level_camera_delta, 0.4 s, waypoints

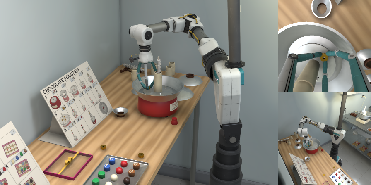R 47 954 2157, 7 100 -4, 7 4 100, 18, tips 0 -16 198, 13 3 198, -13 9 199. Base. Camera 1078, 0 42 91, 100 0 0

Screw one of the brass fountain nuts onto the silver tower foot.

R501499500500500500506t500496500i503502500m497502500 B500500500
